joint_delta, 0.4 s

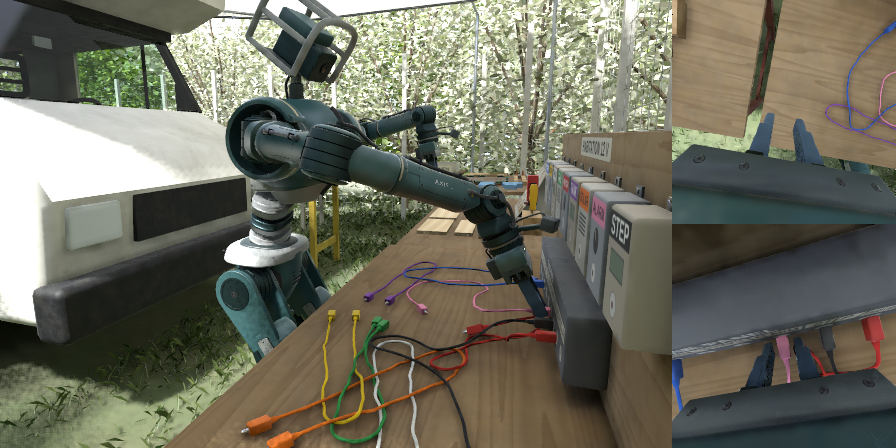R joints 85 45 -104 86 63 -52 54, 608 -264 65, 48 0 -87, -2 -100 -1, 28. L joints 61 94 -48 130 94 -90 36, 340 373 232, 20 -1 -98, -2 -100 0, 28. Torso joints 395. Base. Camera 530 -1119 368, -33 93 -18, 94 33 -2

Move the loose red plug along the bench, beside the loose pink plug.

R533558511611488446534500 B500500500
